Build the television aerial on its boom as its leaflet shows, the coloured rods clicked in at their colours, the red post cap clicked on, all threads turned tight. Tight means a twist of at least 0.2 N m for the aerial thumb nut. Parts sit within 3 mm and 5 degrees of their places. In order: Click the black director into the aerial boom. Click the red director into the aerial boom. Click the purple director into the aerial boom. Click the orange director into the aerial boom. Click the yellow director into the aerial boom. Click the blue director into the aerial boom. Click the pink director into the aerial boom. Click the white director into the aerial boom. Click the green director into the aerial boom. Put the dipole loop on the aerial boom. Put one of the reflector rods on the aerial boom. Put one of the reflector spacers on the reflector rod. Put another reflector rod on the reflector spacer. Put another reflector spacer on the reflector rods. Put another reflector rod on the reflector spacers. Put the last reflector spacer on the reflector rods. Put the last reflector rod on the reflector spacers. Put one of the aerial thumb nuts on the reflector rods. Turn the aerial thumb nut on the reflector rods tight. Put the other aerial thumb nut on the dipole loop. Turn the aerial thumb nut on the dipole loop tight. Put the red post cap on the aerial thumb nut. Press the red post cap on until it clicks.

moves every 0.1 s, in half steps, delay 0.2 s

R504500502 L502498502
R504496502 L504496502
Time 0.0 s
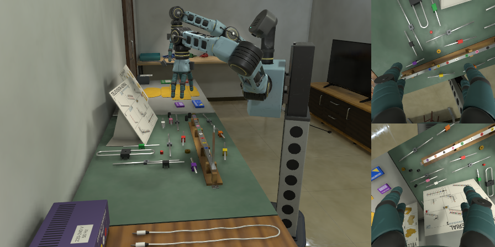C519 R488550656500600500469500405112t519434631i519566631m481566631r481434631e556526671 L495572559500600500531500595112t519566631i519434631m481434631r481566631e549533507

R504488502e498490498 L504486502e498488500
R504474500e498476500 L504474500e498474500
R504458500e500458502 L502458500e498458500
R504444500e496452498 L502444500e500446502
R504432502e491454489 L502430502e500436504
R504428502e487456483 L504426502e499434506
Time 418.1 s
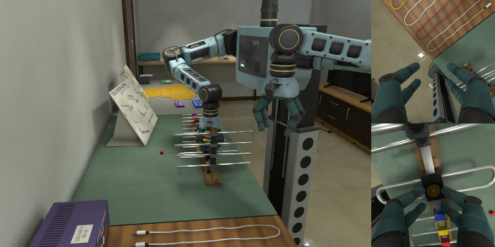C519 R520624531500600499400500501028t519478631i519522631m481523631r481478631e485543595 L556568435500600500418500557050t519533631i519467631m481467631r481533631e632528438

R483500487500346500500
R487498483500348500500
R491500483500364500500
R495500486500388500500
R497498490500426500500
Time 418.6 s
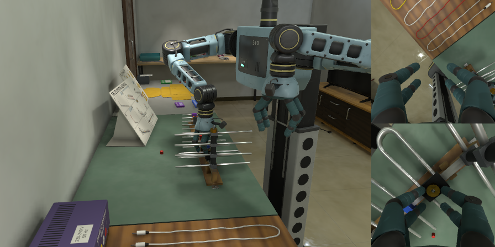C519 R516624528501600500449500414028t519478631i519522631m481523631r481478631e485537591 L556568435500600500418500557050t519533631i519467631m481467631r481533631e632528438

R500498496500458500500
hold
R502500502
hold
hold
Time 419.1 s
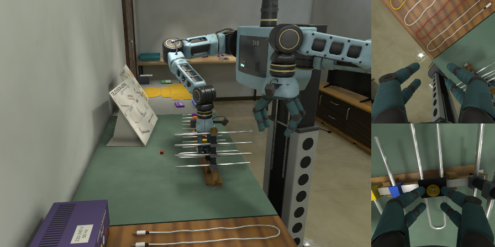C519 R516623526501600501498501400028t519478631i519522631m481523631r481478631e485535588 L557568435500600500418500557050t519533631i519467631m481467631r481533631e632528438

Rt500502500i500497500m500497500r500502500
Rt500504500m500496500r500504500
R500498502t500511496i500483494m500483494r500517494
Rt500504500i500496500m500496500r500504500
Rt500498501i500502501m500498501r500502501
Rm500501503r500499503
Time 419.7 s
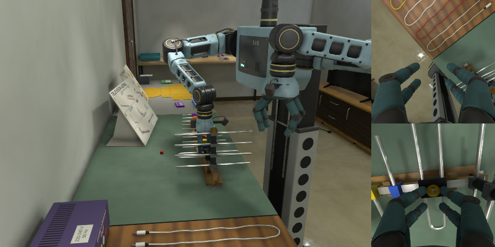C519 R516624526501600501498501400020t519482630i519518630m481517630r481483630e485535588 L557568435500600500418500557050t519533631i519467631m481467631r481533631e632528438

Rt500503500i500494499m500498500r500502500
Rt500518493i500473488m500477489r500523489
Rt500529484i500458473m500462473r500538473
Rt500532480i500455465m500463469r500537469
R502498502498502500500t500531481m500467472r500533472
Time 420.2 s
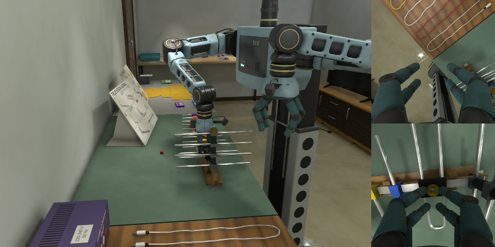C519 R516623526501600501498501400018t519483631i519517631m481509629r481491629e485535588 L557568435500600500418500557050t519533631i519467631m481467631r481533631e632528438

R501498506500522500500t500531482i500454465m500467472r500533472
R503498510500548500500
R505498514500586498500
R508498519500618498500
R512498521500640498500
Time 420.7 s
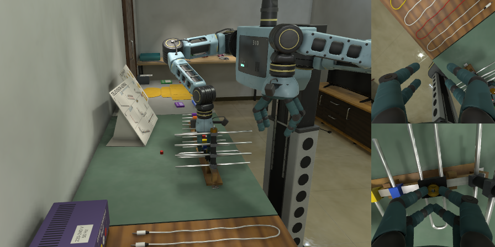C519 R516624527501600500489500401016t519484630i519517631m481505627r481495626e485535589 L556568435500600500418500557050t519533631i519467631m481467631r481533631e632528438

R516498521500650500500
R521498518500654500500
R525498514500656498500
R525498508500656498500
R526498504500656498500
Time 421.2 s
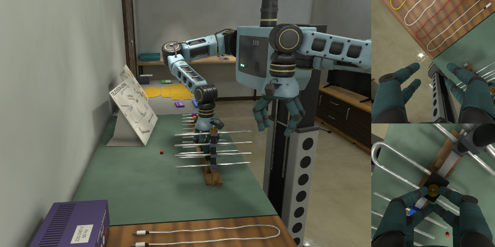C519 R518624530501600499416500445016t519484630i519517631m481505627r481495626e485539593 L556568435500600500418500557050t519533631i519467631m481467631r481533631e632528438

R524498498500656498500
R525498494500658498500
R523498488500658500500
R519498486500658500500
R516498481500656500500
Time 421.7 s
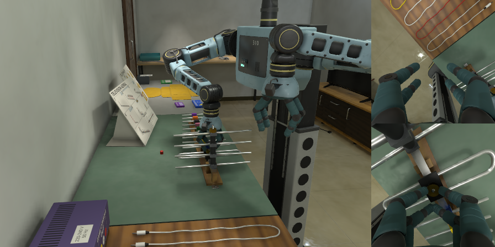C519 R522624530500600499411501546016t519484630i519517631m481505627r481495626e486547595 L557568435500600500418500557050t519533631i519467631m481467631r481533631e632528438

R510498479498656500500
R504498478498656500500
R500498478498656500500
R494498479498656500500
R490498481498656500500
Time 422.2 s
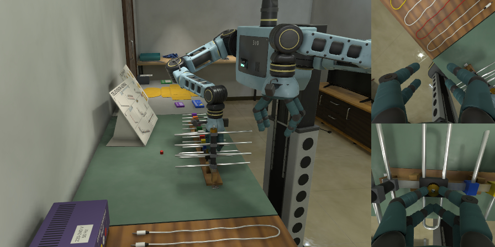C519 R525624526499600500497500600016t519484630i519516631m481505627r481495626e490557593 L557568435500600500418500557050t519533631i519467631m481467631r481533631e632528438

R485498485500644500500
R487498489500628500500
R485498493500616500500
R486498495500606500500
R488498497500588500500
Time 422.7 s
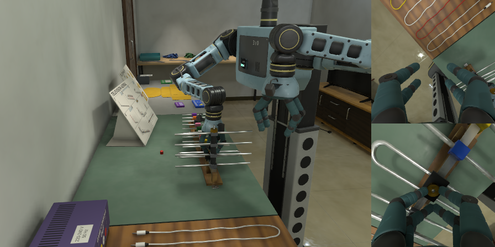C519 R523624522499600501582500557016t518484630i519517631m481505627r481495626e495565593 L557568435500600500418500557050t519533631i519467631m481467631r481533631e632528438

R504498502500488500500
hold
Ri500454463
hold
hold
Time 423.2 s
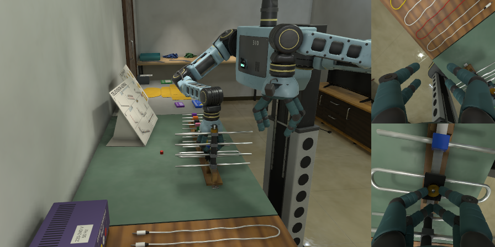C519 R522624522500600501596500529016t517484630i519517631m481505627r481495626e497567593 L556568435500600500418500557050t519533631i519467631m481467631r481533631e632528438

R500498504500504500500
R500498504500510500500
R498498504500514500500
R498498502500516500500
R498498502500518502500
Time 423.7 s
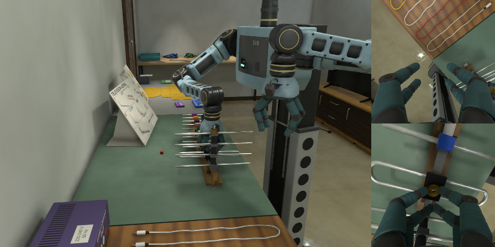C519 R522624522500600501594500534016t518484630i519517631m481505627r481495626e496567593 L556568435500600500418500557050t519533631i519467631m481467631r481533631e632528438

R498498502500518502500
R498498502500518500500
R498498502500518500500
R500498502500514500500
R502500502500496500500
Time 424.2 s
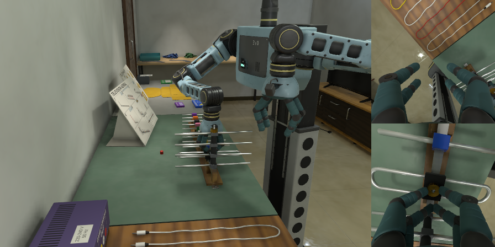C519 R521624522500600501597500524016t518484630i519517631m481505627r481495626e497568593 L557568435500600500418500557050t519533631i519467631m481467631r481533631e632528438

hold
hold
hold
hold
Rt501516493i499472486m500481488r500519488
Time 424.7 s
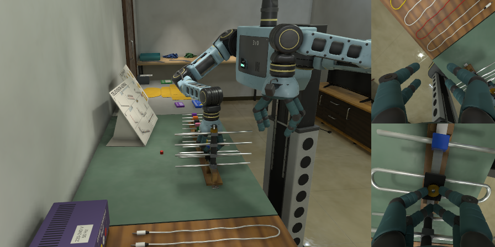C519 R521624522500600502597499524016t517484630i519517631m481505627r481495626e497568593 L557568435500600500418500557050t519533631i519467631m481467631r481533631e632528438

Rt499500500i500499500m500501500r500501500
Rt500498500i500502500m500502500r500498500
Rt500497500i500504500m500504500r500496500
Rt501495500i500506500m500509501r500490501
Rt501493501i500506500m500512503r500488503
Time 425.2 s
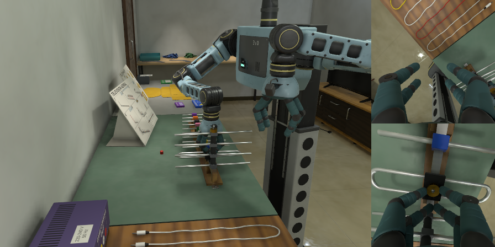C519 R521624522500600502597499524021t517482630i519519631m481508627r481493627e497568593 L557568435500600500418500557050t519533631i519467631m481467631r481533631e632528438

Rt501496501i500503500m500512503r500488503
Rt501499500r500491502
Rt501501500m500505501r500494501
Rm500503501
Rr500498501
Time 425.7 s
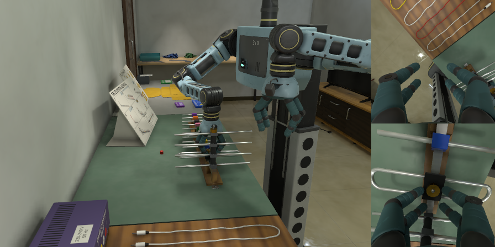C519 R521624522500600502597499523032t518476631i519524631m481521630r481479630e497568593 L557568435500600500418500557050t519533631i519467631m481467631r481533631e632528438

hold
Rm500501500
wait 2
R502488502t500490500i500509500m500510500r500490500
R500476504
R493460509496496500500r500492500
R482450519494494499500
R454454540488488497500
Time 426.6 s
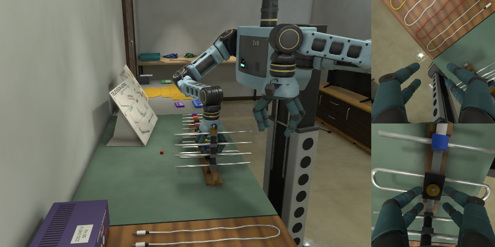C519 R521623522500600502597499523044t519470631i519529631m481529631r481470631e497567593 L557568435500600500418500557050t519533631i519467631m481467631r481533631e632528438

R426464562484482497500
R403484580480478494500
R390496591478478494500
R385508595479478492500
R383516596481478492500
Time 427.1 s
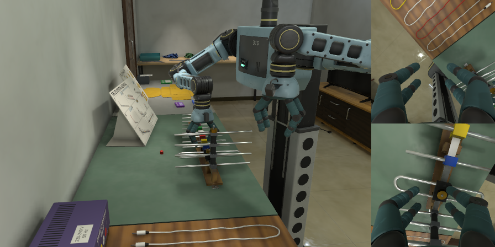C519 R512615529502600494595500531049t519467631i519533631m481533631r481467631e492563607 L557568435500600500418500557050t519533631i519467631m481467631r481533631e632528438

R384522594481478492500
R384526594481478492500
R386534593481478492500
R390542589481478492500
R409552575483480492500
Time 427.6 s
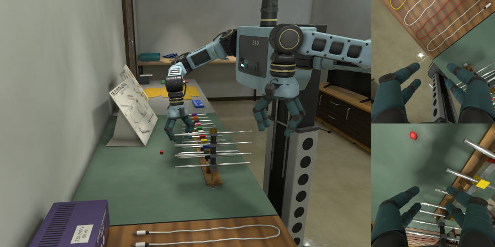C519 R489618547511598481589499546050t519467631i519533631m481533631r481467631e495556633 L557568435500600500418500557050t519533631i519467631m481467631r481533631e632528438

R433558556486484495500
R461556535490490497500
R482544519
R495528508498498500500
hold
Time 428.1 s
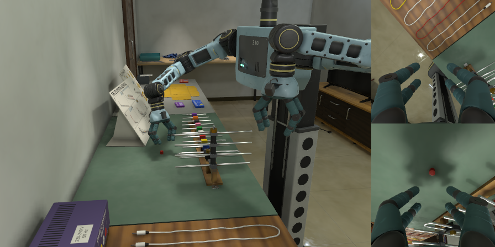C519 R473628561519594472583500556050t519467631i519533631m481533631r481467631e499555640 L556568435500600500418500557050t519533631i519467631m481467631r481533631e632528438

hold
hold
hold
hold
hold
R500516500t500512500i500488500m500488500r500512500
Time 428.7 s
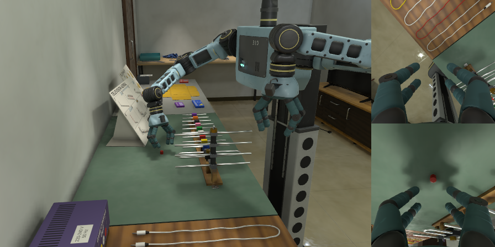C519 R472632561519594471582500557050t519467631i519533631m481533631r481467631e499557640 L556568435500600500418500557050t519533631i519467631m481467631r481533631e632528438

R500534500
R502548502t500512500i500488500m500488500r500512500
R502550502t500512500i500488500m500488500r500512500
R502536502t500511500i500488500m500488500r500512500
R502520502t500503499i500495498m500495498r500506498
R502508502t499500500i500499500m500496500r500504500
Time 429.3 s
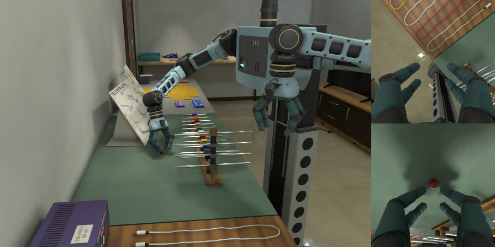C519 R472638561520594472582500557021t519482631i519519631m481519631r481481631e499559638 L556568435500600500418500557050t519533631i519467631m481467631r481533631e632528438

Rt500503499i500496499m500497499r500503499
Rt500507499i500491498m500493498r500508498
Rt500506498r500507497
Rm500495498
Rt500505498i500492497
